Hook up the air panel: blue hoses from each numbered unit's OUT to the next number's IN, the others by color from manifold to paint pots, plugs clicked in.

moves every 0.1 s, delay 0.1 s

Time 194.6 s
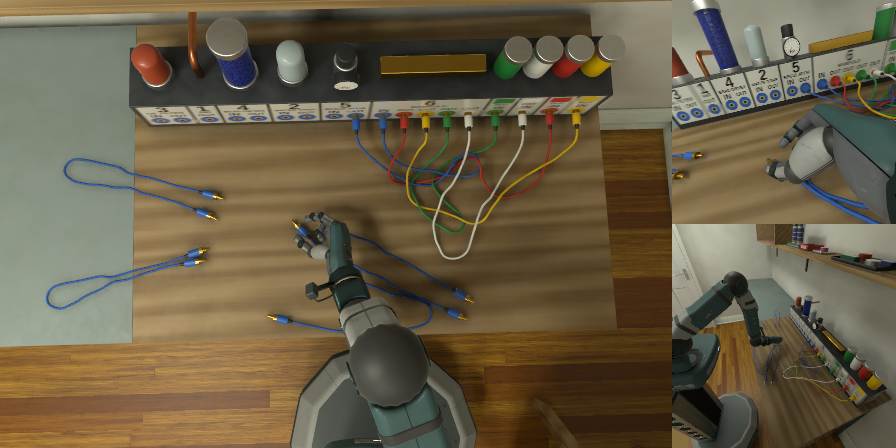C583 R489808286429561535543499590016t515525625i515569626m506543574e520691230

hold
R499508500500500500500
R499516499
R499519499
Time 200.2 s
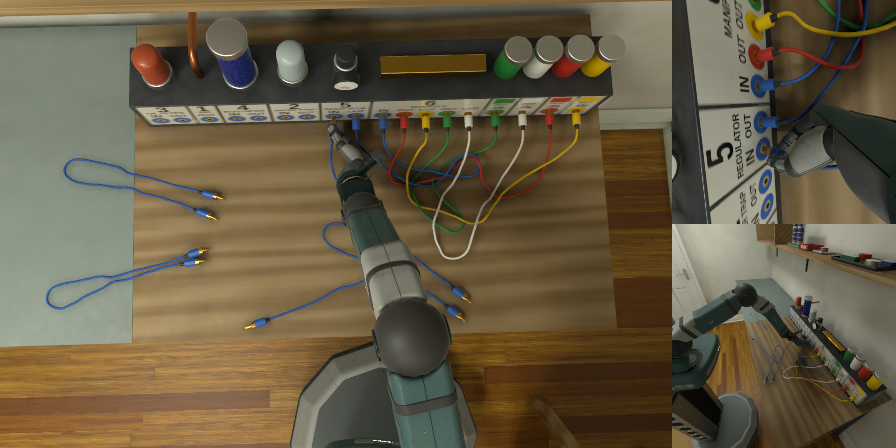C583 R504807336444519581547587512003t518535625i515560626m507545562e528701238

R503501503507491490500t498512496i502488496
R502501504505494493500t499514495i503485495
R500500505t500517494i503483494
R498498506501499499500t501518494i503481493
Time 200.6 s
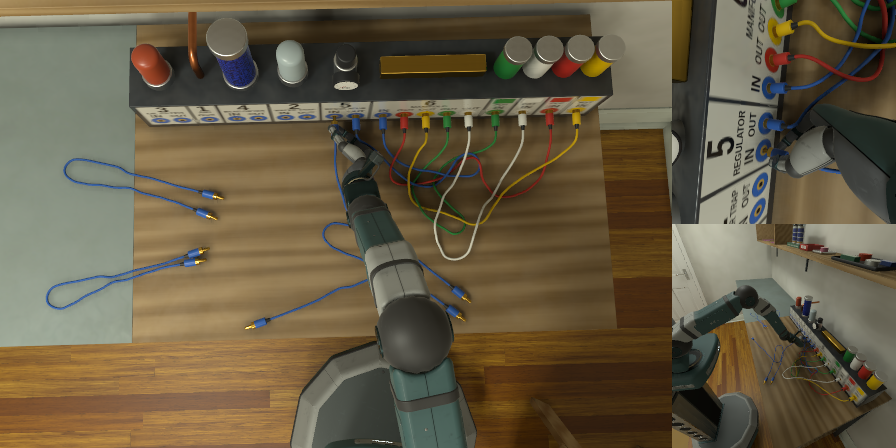C583 R505807336440520577554581522002t515535624i516560626m507545562e529703239

R498498507t502520493i503479492
R497498508t503522491i504477490
R497498509
hold
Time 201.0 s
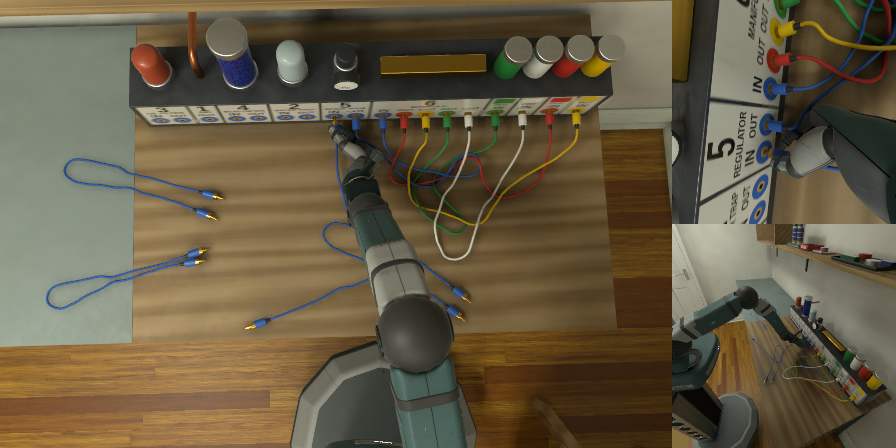C583 R505808337440521577555581521001t513536624i518560626m507545562e529703239

hold
hold
hold
R494494504
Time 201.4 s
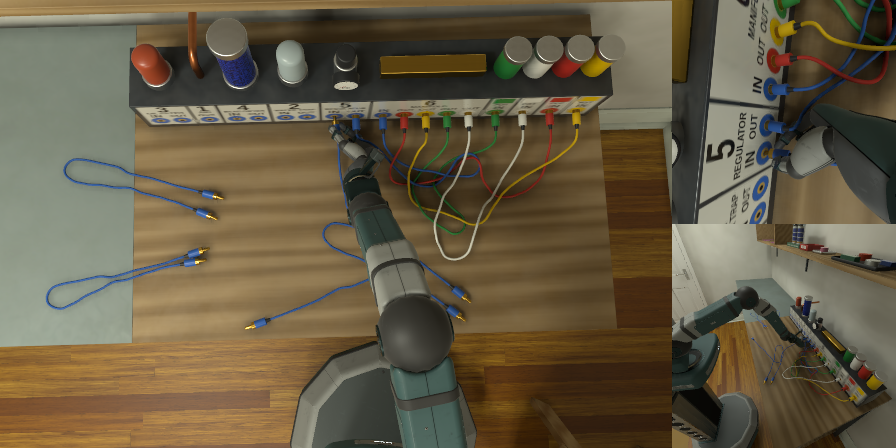C583 R506808337440521577555581521001t512536624i520559625m507545562e529703239

R493493502501499501500
R493493505
R493493509
hold
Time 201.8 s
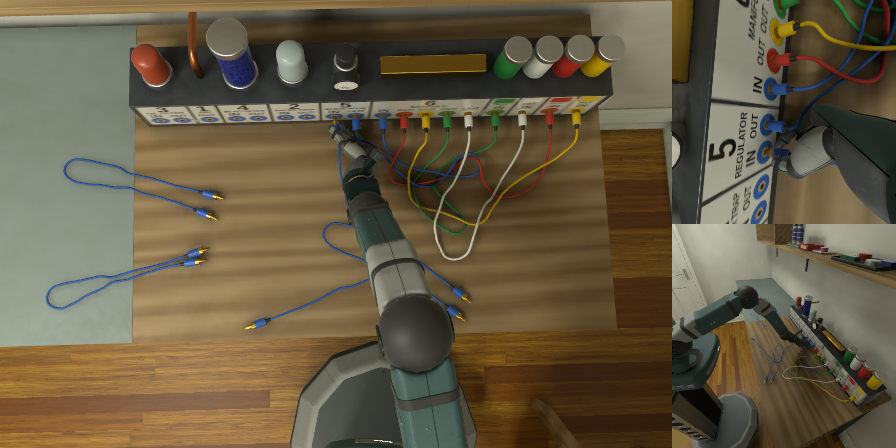C583 R505807337440521577554581520001t512537623i520560626m507545562e529703239

hold
hold
R491493505502499501500
R489491503
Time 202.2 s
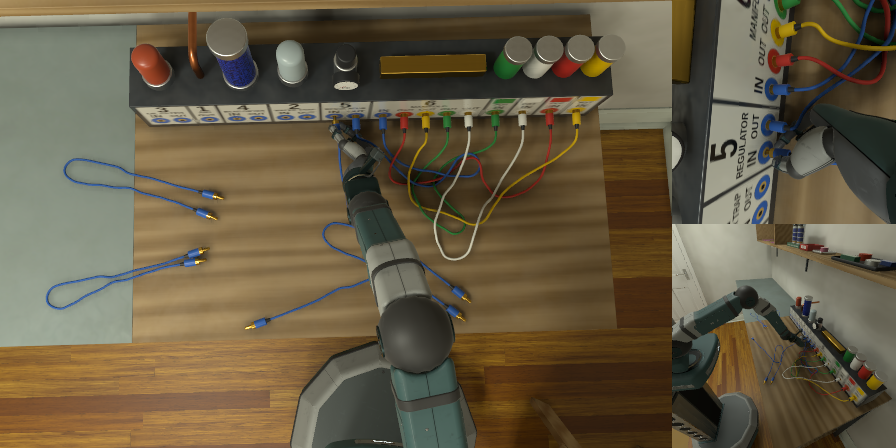C583 R505807337440521577554582520001t512537623i520561626m507545562e529702239

R489491506
R490492510
hold
hold
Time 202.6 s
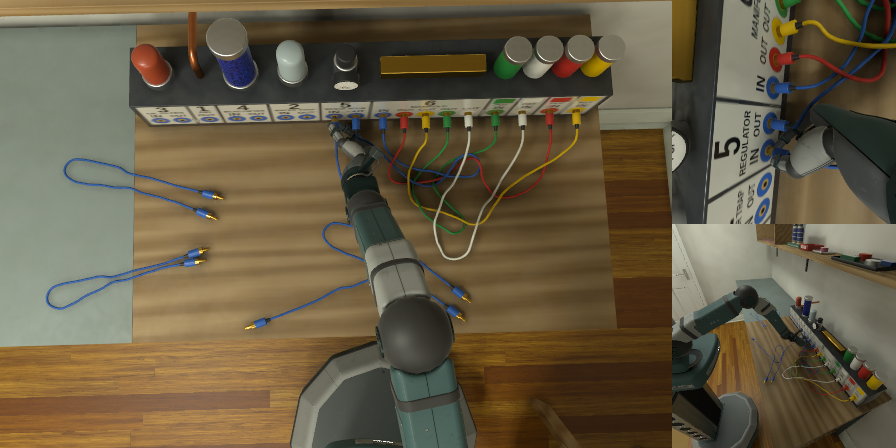C583 R505806338440521577554582520001t514537624i520561626m507545562e529702239

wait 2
R495496505t503518494i500478492m500500501
R499499501502499499500t502507498i498488496m500499505
R499500497499499499500t502496500i497499499m500499509
R498499491495500500500t501495500i497502500m500501508
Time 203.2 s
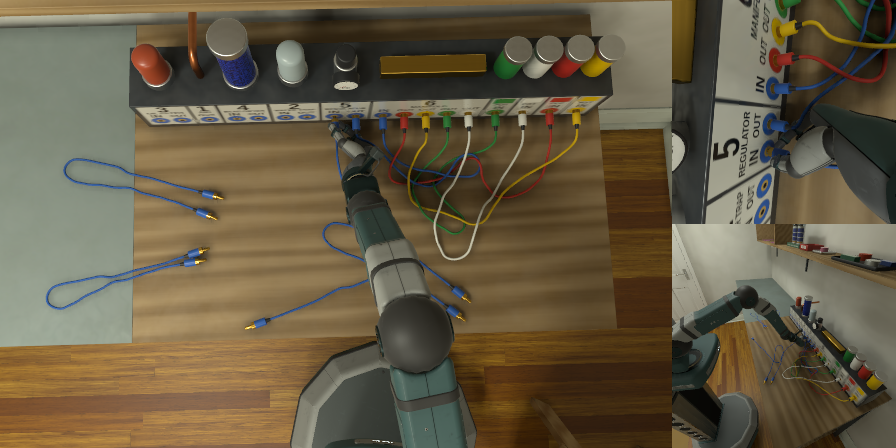C583 R505807338440521577554582520003t514535624i518561626m507544565e529702239

R498500484490502501500t501496500i498503500m500500506
R499500481487503501500i498502500m500499504
R499500487490502501500t500499500
hold
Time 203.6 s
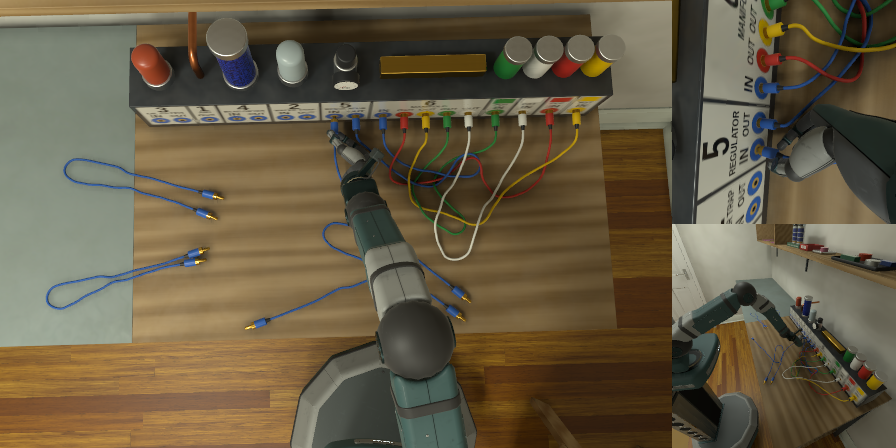C583 R505807332442530575553584507008t515530624i515563626m507544574e529697236

Ri500499500
R499500500
hold
hold
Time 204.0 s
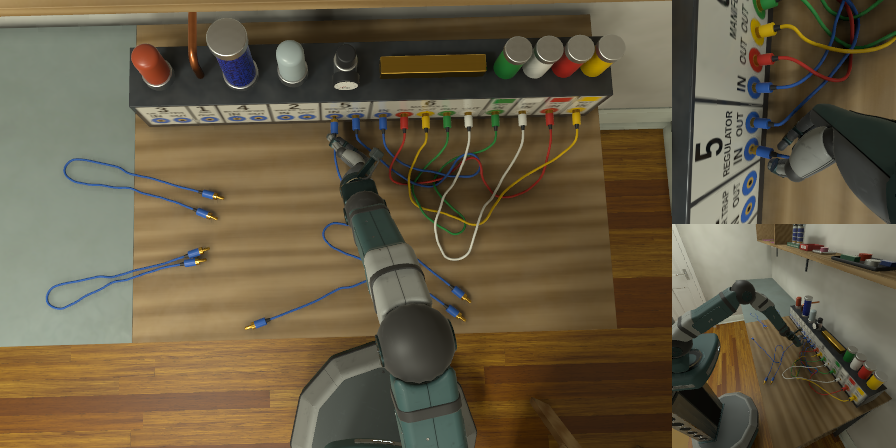C583 R505807331442532575553584505007t515530624i515563626m507543574e529697236

Rt500504500i501495500
R500500499
Rt500504500i501494500
R500500501t500504500i501494500
